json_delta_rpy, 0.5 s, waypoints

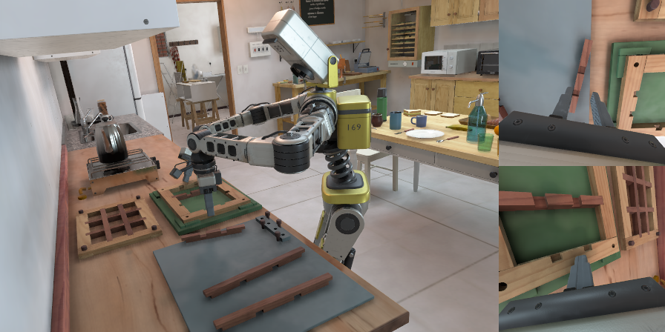R 594 29 52, 27 52 -81, 64 53 55, 0. L 364 400 98, 1 0 -100, 41 -91 0, 34. Base. Camera 4 1318 544, 23 -92 -32, -97 -21 -10

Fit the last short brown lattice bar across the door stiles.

{"right": {"position": {"x": -3.1, "y": -3.3, "z": -28.7}, "rotation": {"roll": -1.8, "pitch": 2.4, "yaw": 0.0}, "grip": 0.01}, "left": {"position": {"x": 0.4, "y": 6.6, "z": -3.4}, "rotation": {"roll": 0.0, "pitch": 0.4, "yaw": 0.0}}, "base": {"forward": -0.1, "left": 0.0, "turn_left": 0.0}}
